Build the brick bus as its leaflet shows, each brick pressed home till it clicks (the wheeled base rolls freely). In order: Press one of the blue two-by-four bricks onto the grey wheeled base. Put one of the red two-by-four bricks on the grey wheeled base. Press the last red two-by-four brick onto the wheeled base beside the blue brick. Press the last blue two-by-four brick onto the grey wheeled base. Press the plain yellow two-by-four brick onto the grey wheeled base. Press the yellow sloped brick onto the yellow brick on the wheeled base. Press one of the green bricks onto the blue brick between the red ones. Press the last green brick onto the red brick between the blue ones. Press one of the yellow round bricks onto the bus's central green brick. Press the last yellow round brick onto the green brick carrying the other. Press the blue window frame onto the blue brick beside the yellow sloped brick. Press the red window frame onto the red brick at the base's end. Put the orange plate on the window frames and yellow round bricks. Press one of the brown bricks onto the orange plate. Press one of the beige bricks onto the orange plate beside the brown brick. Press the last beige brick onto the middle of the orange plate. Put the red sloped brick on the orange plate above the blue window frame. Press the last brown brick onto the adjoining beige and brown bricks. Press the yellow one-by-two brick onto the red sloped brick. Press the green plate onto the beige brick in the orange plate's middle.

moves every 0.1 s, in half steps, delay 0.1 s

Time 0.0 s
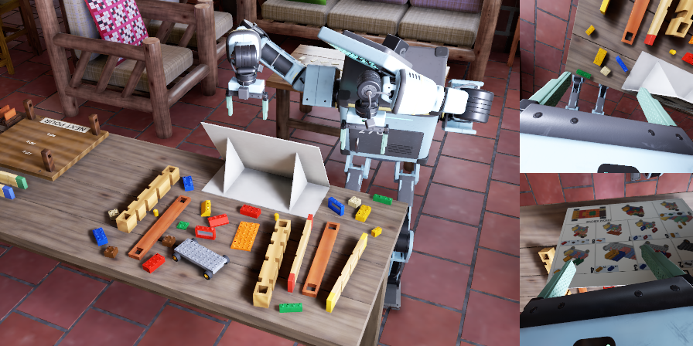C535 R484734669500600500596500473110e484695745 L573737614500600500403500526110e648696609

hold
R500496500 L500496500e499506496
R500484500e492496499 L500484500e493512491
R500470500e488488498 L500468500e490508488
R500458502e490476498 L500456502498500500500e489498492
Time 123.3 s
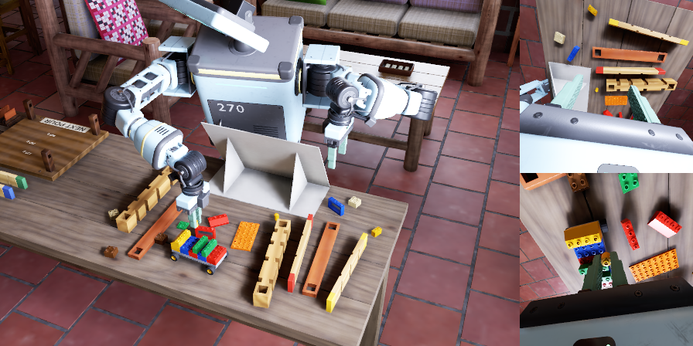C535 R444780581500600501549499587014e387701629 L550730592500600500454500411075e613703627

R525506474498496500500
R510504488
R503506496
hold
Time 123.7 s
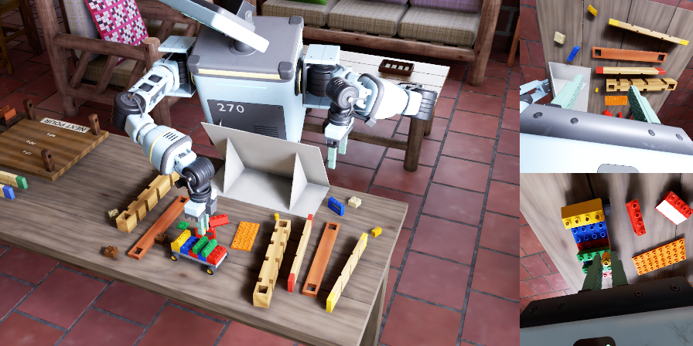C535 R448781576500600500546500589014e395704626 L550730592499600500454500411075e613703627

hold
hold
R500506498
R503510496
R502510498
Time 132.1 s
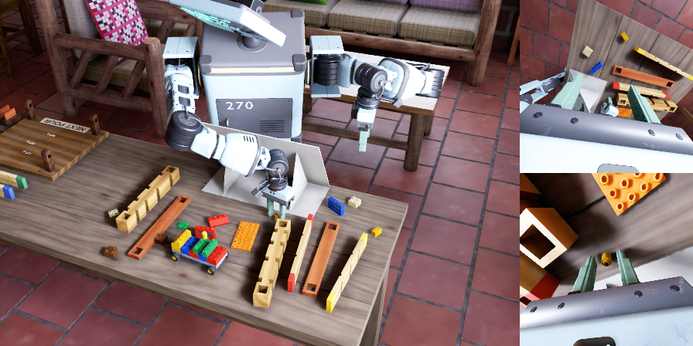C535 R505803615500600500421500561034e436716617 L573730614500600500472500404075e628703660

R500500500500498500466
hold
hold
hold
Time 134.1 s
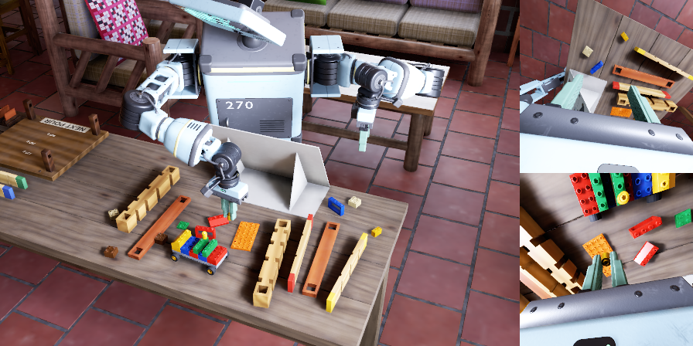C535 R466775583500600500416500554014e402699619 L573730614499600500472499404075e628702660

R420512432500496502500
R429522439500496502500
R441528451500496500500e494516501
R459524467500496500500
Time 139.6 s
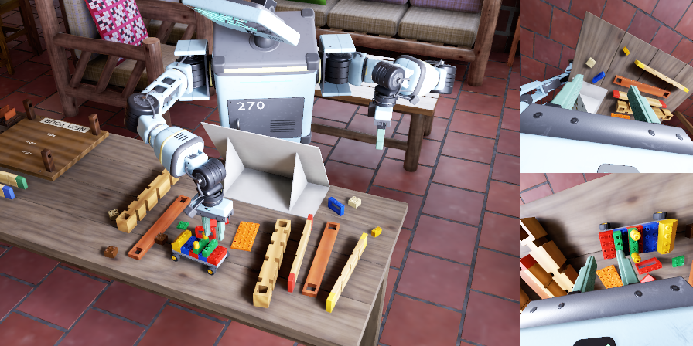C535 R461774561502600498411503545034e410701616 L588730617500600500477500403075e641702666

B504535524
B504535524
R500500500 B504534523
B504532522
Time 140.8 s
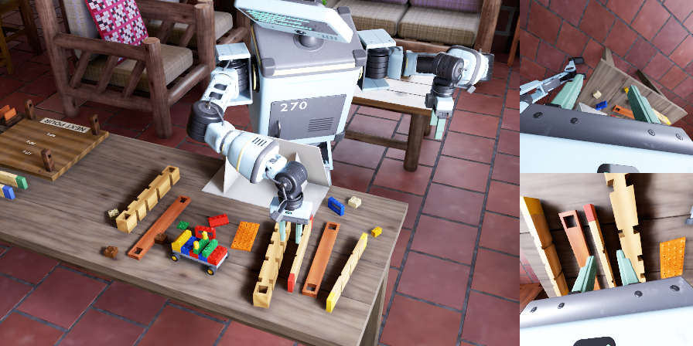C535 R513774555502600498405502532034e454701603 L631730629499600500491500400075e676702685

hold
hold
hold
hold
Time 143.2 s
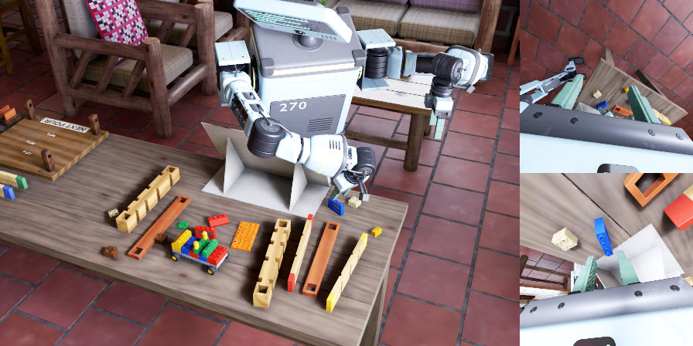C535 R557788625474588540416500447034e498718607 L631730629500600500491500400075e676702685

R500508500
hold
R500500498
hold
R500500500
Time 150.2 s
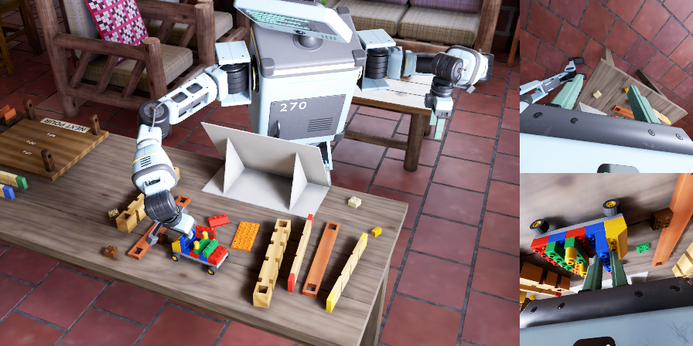C535 R436784575524588541413501549015e413712624 L631730629499600500491500400075e676702685

hold
hold
hold
R497514504
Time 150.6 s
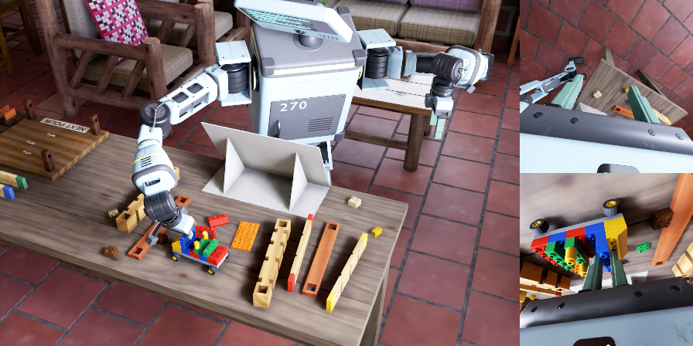C535 R436784575524588542413501549015e414712624 L631730629499600500491500400075e676702685

R500504500500500500500
R500500500
R500500500500500500511
hold
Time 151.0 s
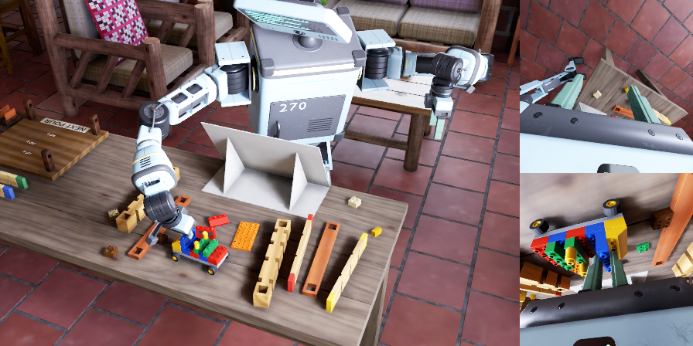C535 R436784575524588542413501549015e413712624 L631730629500600500491500400075e676703685

hold
hold
hold
R500496500
R500488502500500500540e498488502
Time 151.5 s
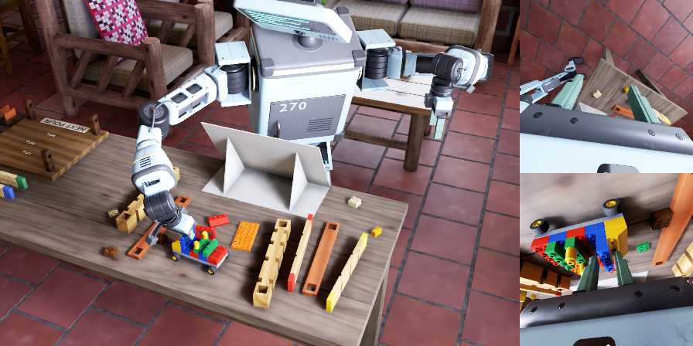C535 R436784575524588542413501549026e413712624 L631730629500600500491500400075e676702685

R503478507496498501540
R506472513491496503540
R512474524485494504540
R518476536479490505528
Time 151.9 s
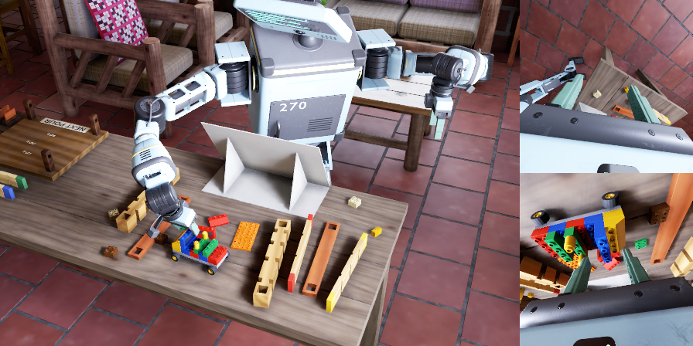C535 R437779577522590538412502547061e411709627 L631730629500600500491500400075e676702685

R523490544474486508500
R524506547470486511500
R524524547467484513500
R523538543469484513500
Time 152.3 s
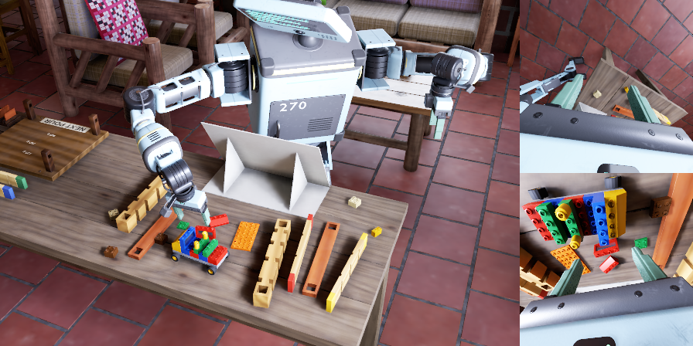C535 R442778587512597521407503538082e401706639 L631730629500600500491500400075e676702685

R520544536474484512500
R515540529478486508500
R511530520485490506500
R508520514489494504500
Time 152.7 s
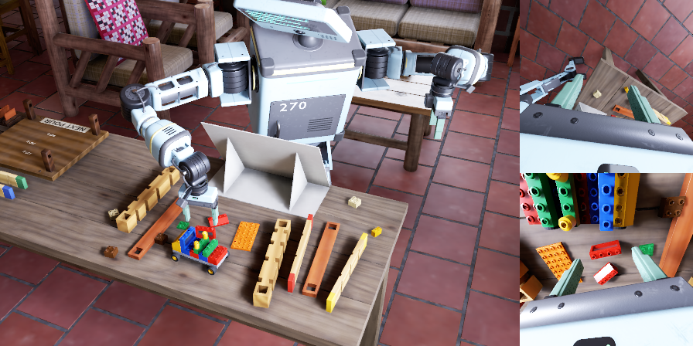C535 R446786593503600505404501528082e397708646 L631730629500600500491500400075e676702685

R505512507
R502510502
hold
hold
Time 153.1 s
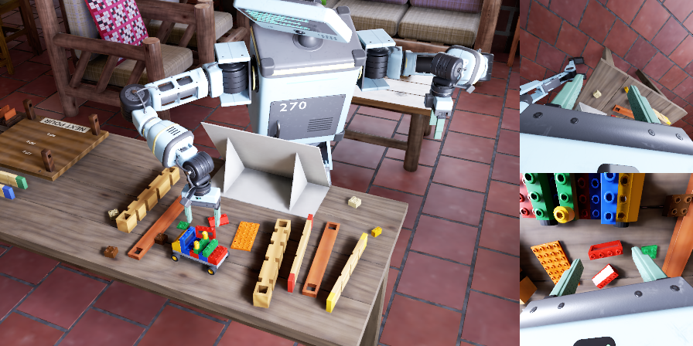C535 R447789595500600500403500525082e396709647 L631730629500600500491500400075e676702685

hold
R500510500500502500500
R502522500500504500500
R502532500
R502534500500502502500e509504485
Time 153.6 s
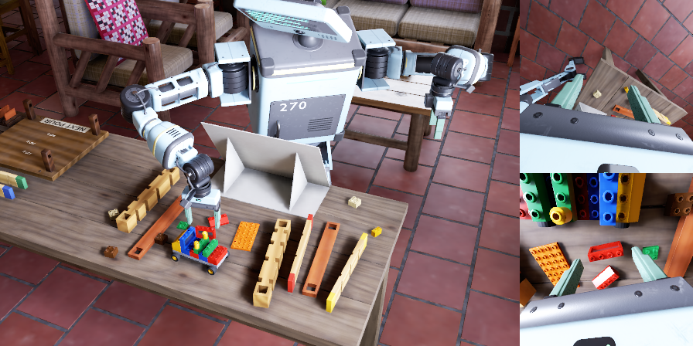C535 R447791595500600500404500527082e397709646 L631730629500600500491500400075e676702685

R500528500e506502489
R500520498500500500500e506504491
R500512500e503500494
hold
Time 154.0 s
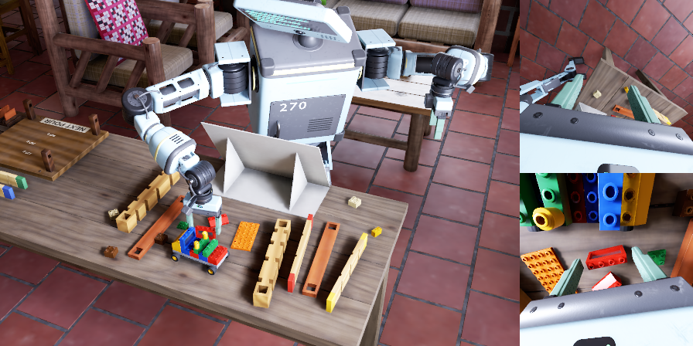C535 R447798595500600500404500528082e398710644 L631730629500600500491500400075e676702685

hold
R500500502500500500460
R500500502500500500460
R500500500500500500460
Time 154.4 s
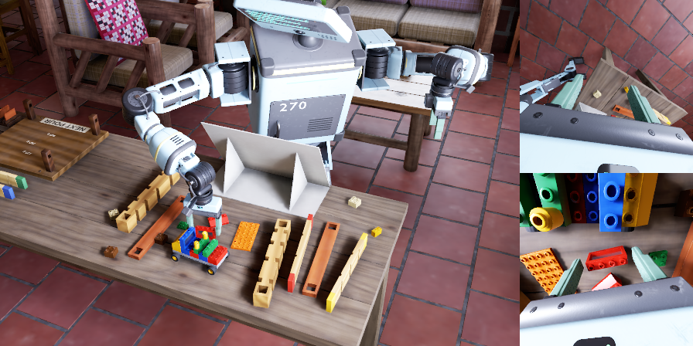C535 R447798595500600500404500528078e398710643 L631730629500600500491500400075e676702685

R500500500500500500460
R500500500500500500490
R500494500500500500490
R500488498500502500490
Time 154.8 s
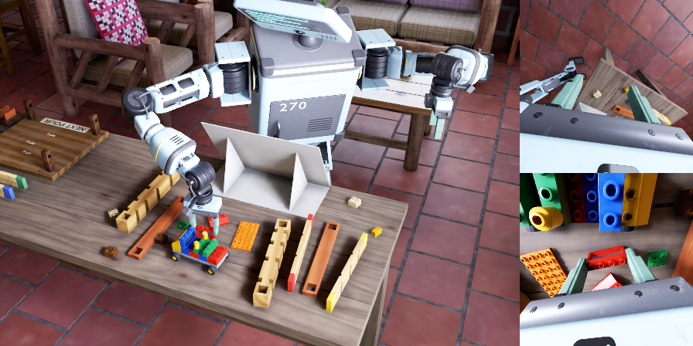C535 R447798595500600500404500528063e398710643 L631730629500600500491500400075e676702685

R501478496500508500500
R503470494498516500500
R504462489498524500500
R504460487498532500500
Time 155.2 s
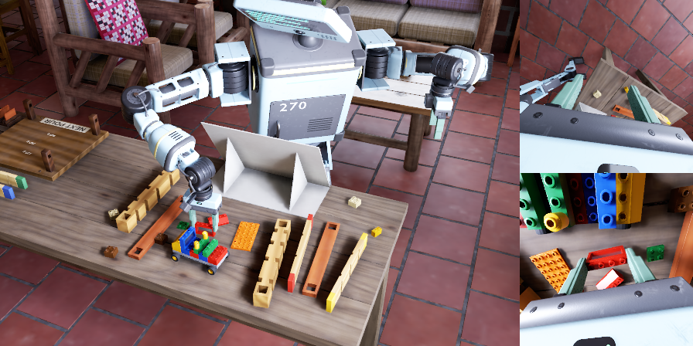C535 R447793594500600499407500535063e398709644 L631730629500600500491500400075e676702685

R507460485498536502500
R507462485498538502500
R507462483498538500500
R507462483498540500500
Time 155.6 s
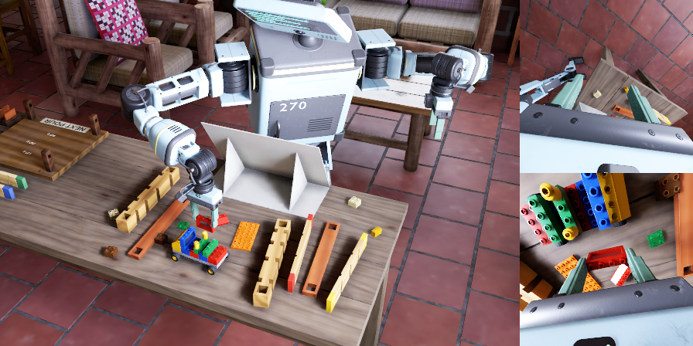C535 R448785591499600498417500556063e398707644 L631730629500600500491500400075e676702685

R507462483498540500500
R507462483498538500500
R507462483498538500500
R507464481498538500500
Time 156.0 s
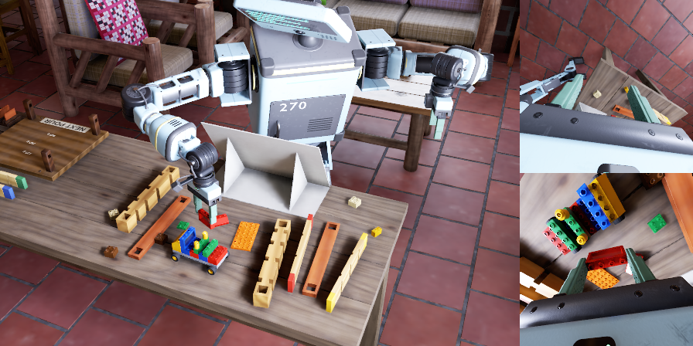C535 R450776587499600497440501580063e399706642 L631730629500600500491500400075e676702685

R510470477496538499500
R511476473496538499500e514486480
R514482468498540500500
R516488464498540500500
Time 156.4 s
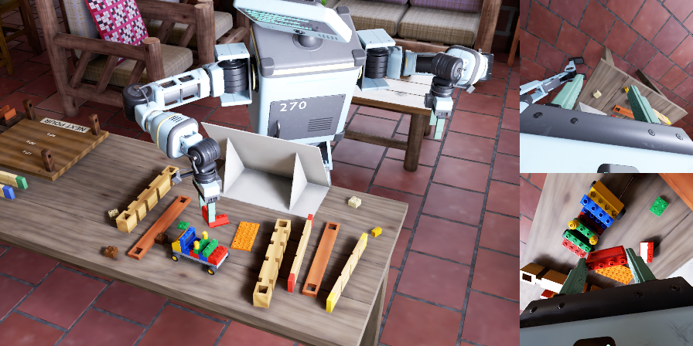C535 R452770582498600496465503594063e401704639 L631730629500600500491500400075e676702685

R516500464496538499500
R517504462496538499500
R516510464496538499500
R516514464496538497500
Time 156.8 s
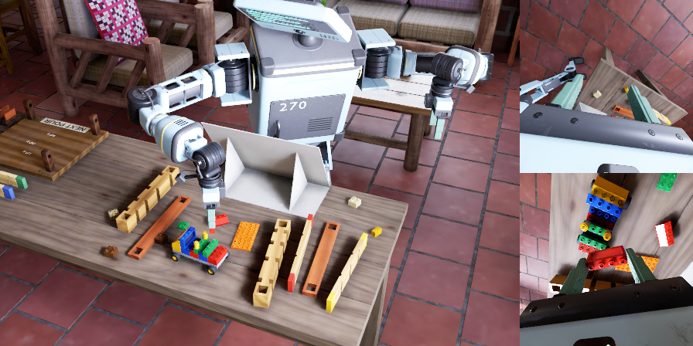C535 R455769575497600495490504599063e405703633 L631730629500600500491500400075e676702685

R514520468494538497500
R511524469494538499500e520502477
R511528473496538499500
R510530475496538497500
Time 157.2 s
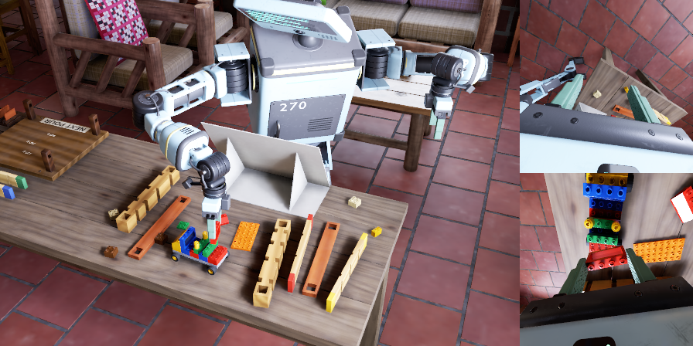C535 R458774568497600493518507598063e410704627 L631730629500600500491500400075e676702685

R510530479496534497500
R507526483496528497500
R506518489498520498500
R505512495498514500500
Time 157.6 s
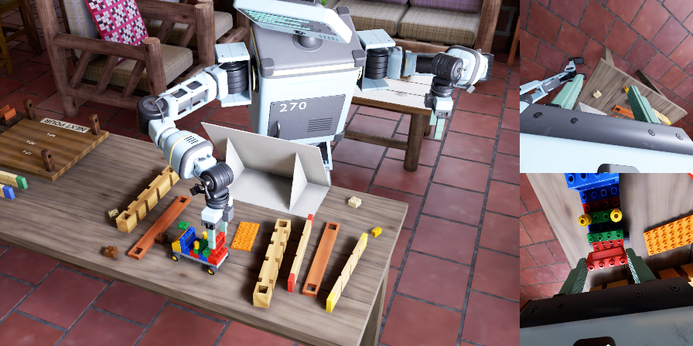C535 R460780563496600492544509589063e414707624 L631730629500600500491500400075e676702685

R503508496
R500506500
R498504500
hold
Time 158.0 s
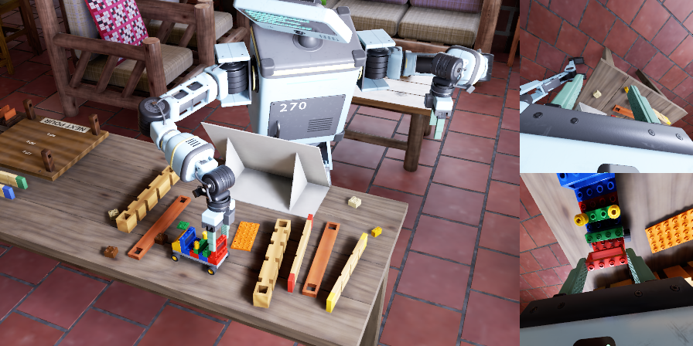C535 R460782562496600492548509587063e415708623 L631730629500600500491500400075e676702685

R500500500
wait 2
R499502504502502498500
R499506506505502497500
R499508504
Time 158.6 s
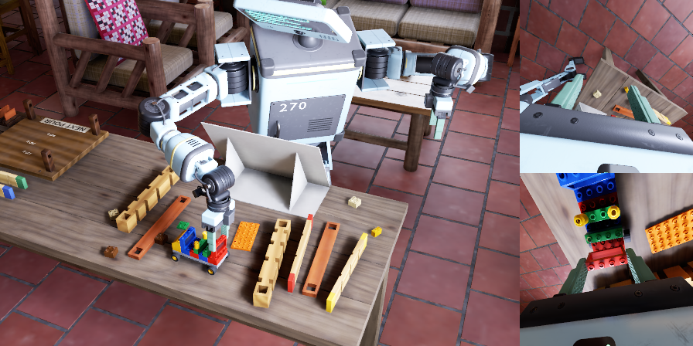C535 R460782563496600492549509587063e415708623 L631730629500600500491500400075e676702685

R502506502
R502506498
R502508498
R500508500
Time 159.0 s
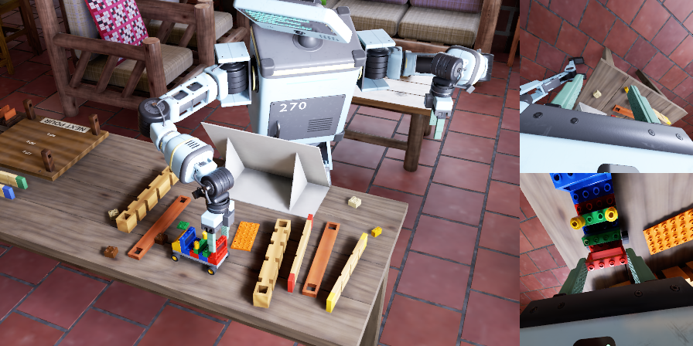C535 R460783563497600494549507587063e415709623 L631730629500600500491500400075e676702685

R500508502502500500500
R498508502504500499500
R498510500509500497500
R498510498515500492500
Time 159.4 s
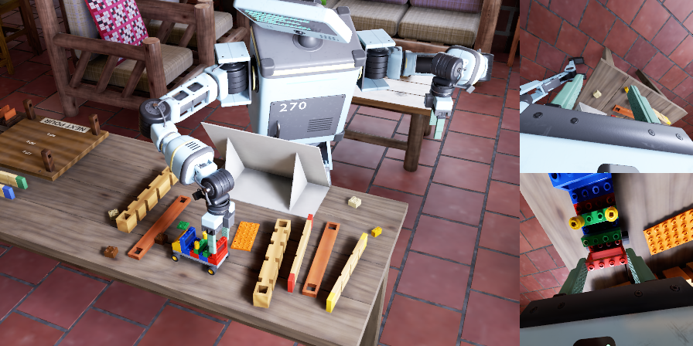C535 R461784563497600495549506587063e415709622 L631730629500600500491500400075e676702685

R498510498518500491500
R498508500509500495500
R500506502500500502500
R499506504
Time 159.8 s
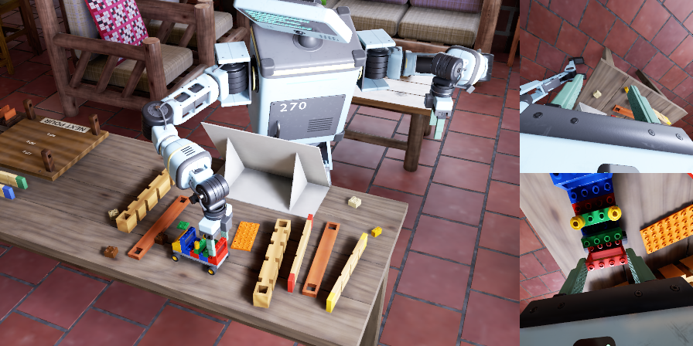C535 R460785562503600504549495587063e417710621 L631730629500600500491500400075e676702685

R500506502498500502500
hold
hold
R497516504
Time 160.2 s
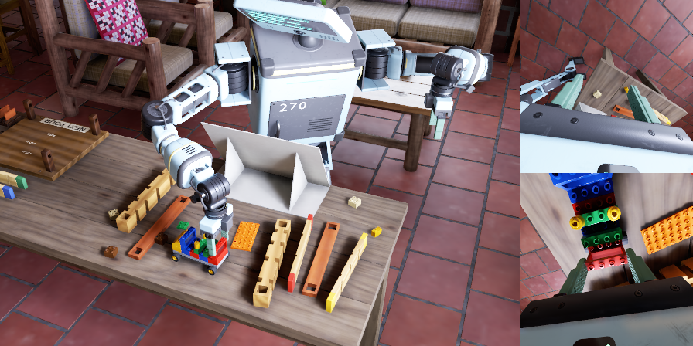C535 R460785562501600502549498587063e417710621 L631730629500600500491500400075e676702685

R497524506502500500500e505502497
R497524506
R497524506
hold
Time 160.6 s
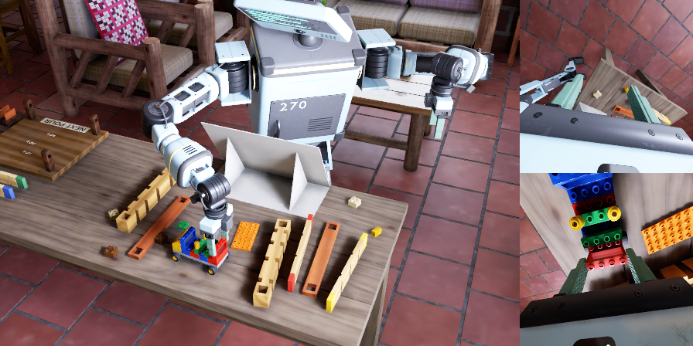C535 R461785562501600501549498587063e417709621 L631730629499600499491499400075e676702685

hold
R497512504502500500500
R500504500
R500502500500500500500
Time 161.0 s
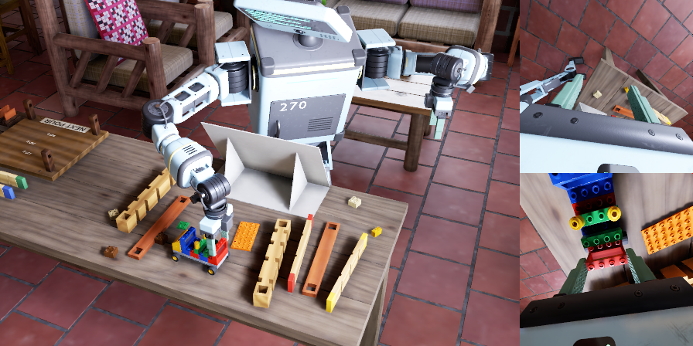C535 R460785562501600502549498587063e417709621 L631730629499600500491500400075e676702685

R500500500500500500511
hold
hold
hold
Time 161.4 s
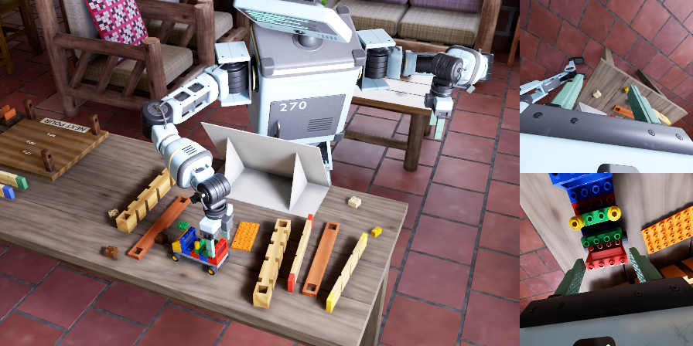C535 R461785562501600502549498587074e417709621 L631730629500600500491500400075e676702685

R500500500500500500508
R500492500
R500482500
R502472502500504500500
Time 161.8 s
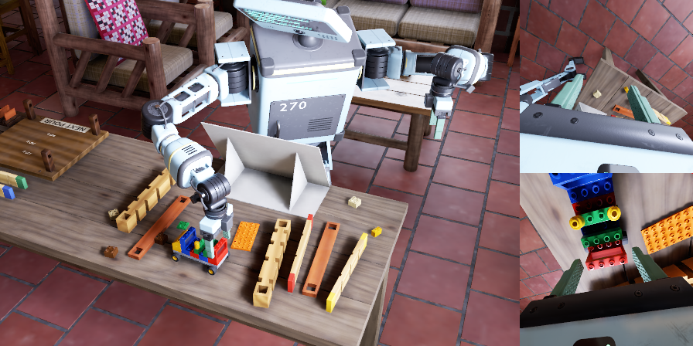C535 R461785562501600502549498587082e417709621 L631730629500600500491500400075e676702685

R503468507500508500500
R508468515500514500500
R514474525500522500500
R519484532500530500500
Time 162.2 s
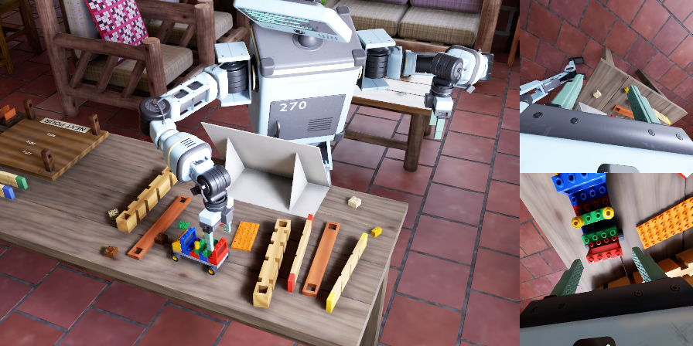C535 R461778564501600501554498584082e415707622 L631730629500600500491500400075e676702685

R520490538500536500500
R524494541500538500500
R524496541500538500500e490492509
R522500540500540500500e493492507
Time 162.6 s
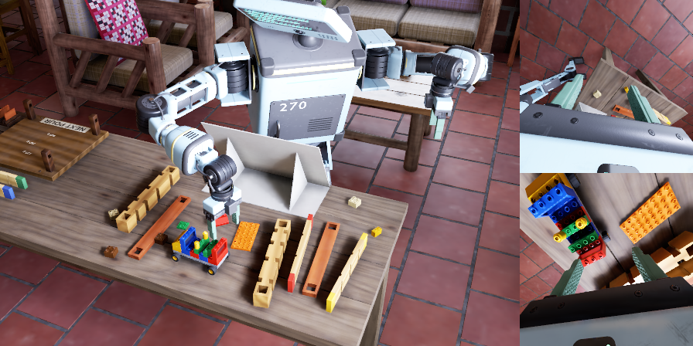C535 R466775572501600501573498568082e413706624 L631730629500600500491500400075e676702685

R522506540500540500500
R520516536500540500500
R517526531500540500500
R516534527500540500500
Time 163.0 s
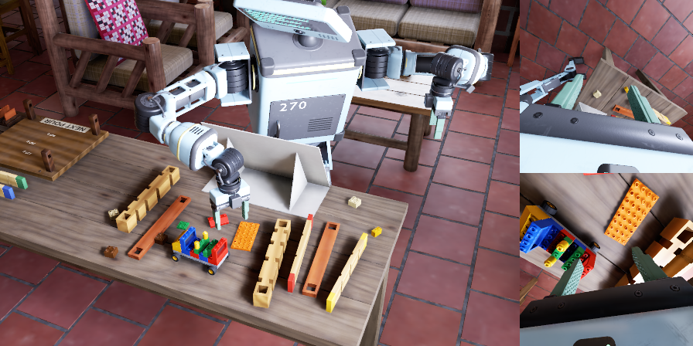C535 R471776580501600501590499544082e412706626 L631730629500600500491500400075e676702685

R516538525500538500500
R514540525500538500500
R514540525498540500500e505514497
R514540525498540500500e505514497
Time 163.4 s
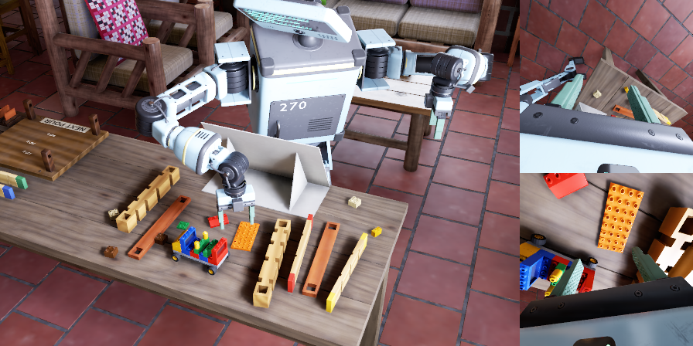C535 R474784585500600501599499517082e412709625 L631730629500600500491500400075e676702685

R514538525500538500500e505512495
R512536522500536498500
R511534520500532498500
R508526514498526500500
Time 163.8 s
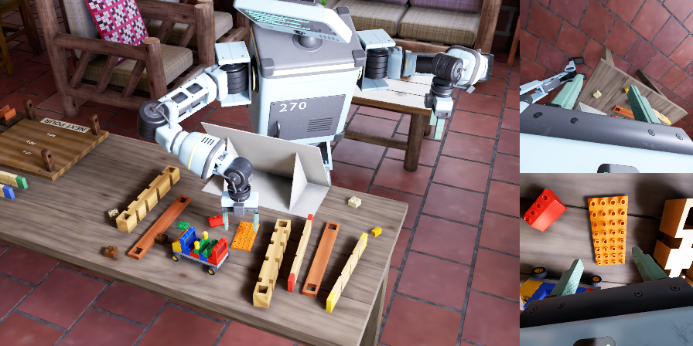C535 R476792590500600500600500491082e413712624 L631730629500600500491500400075e676703685

R506518511500518500500
R505512507500510500500
R502510502
R500506500
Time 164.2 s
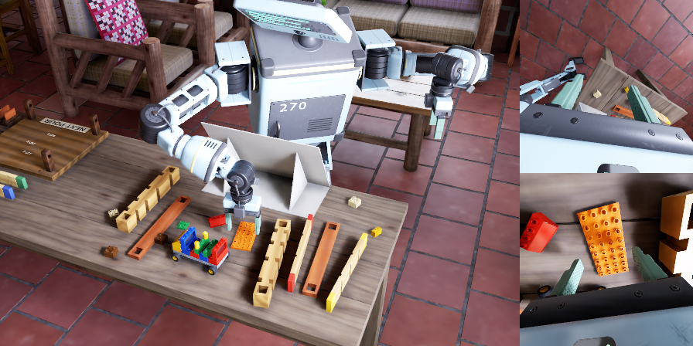C535 R478797593500600500596500474082e414715624 L631730629500600500491500400075e676702685

hold
hold
R504514501500498500500
R506526501
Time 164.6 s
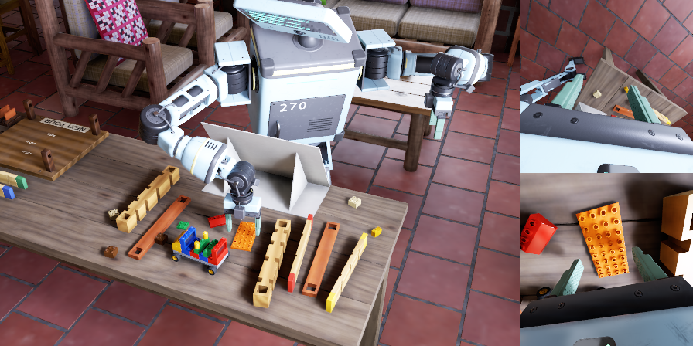C535 R478798593500600500596500474082e414715624 L631730629500600500491500400075e676702685

R504532501
R500526500
R500516500
hold
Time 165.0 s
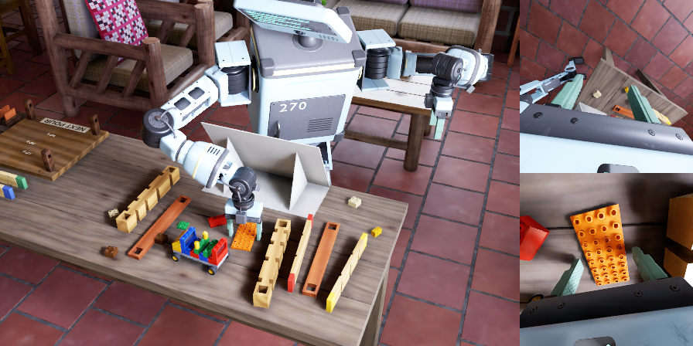C535 R479803593500600500597500474082e416718623 L631730629500600500491500400075e676703685

hold
R500500500500500500460
R500500500500500500460
R500500502500500500460
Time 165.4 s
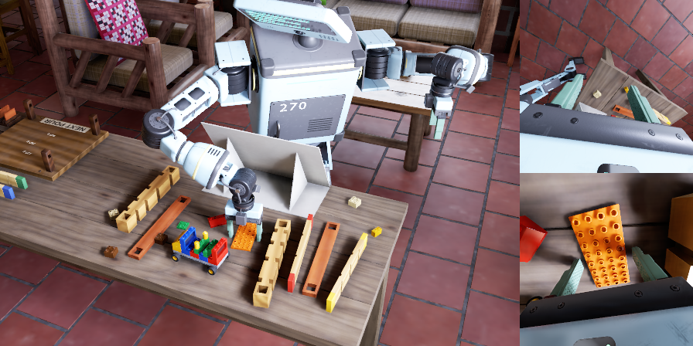C535 R479804593500600500597500474078e416718623 L631730629500600500491500400075e676702685

R500500502500500500460
R500500500500500500490
R500494498500498500490
R498486498500498500490
